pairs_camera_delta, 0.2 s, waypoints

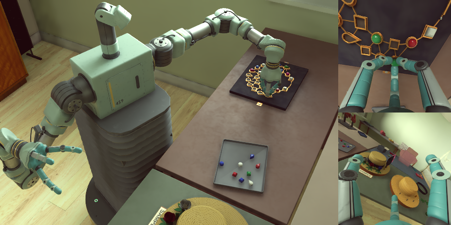R -334 173 1207, 90 31 -31, -44 59 -68, 142, tips 0 -82 147, 71 41 147, -71 41 147. L 463 -97 1802, 6 73 68, 98 -15 9, 11, tips 0 13 146, 12 -7 146, -12 -7 146. Base. Camera 1222, -6 -73 -68

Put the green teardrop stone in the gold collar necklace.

R: position x=+0 y=+0 z=+0 rotation rx=+0.0 ry=+0.1 rz=-0.1 | L: position x=+0 y=+1 z=+1 rotation rx=-0.2 ry=-2.6 rz=-2.4 grip=-11 thumb thumb_x=+0 thumb_y=-6 thumb_z=-3 index index_x=-8 index_y=+3 index_z=-4 middle middle_x=+9 middle_y=+5 middle_z=-5 | base forward=+0 left=+0 turn_left=+0.0
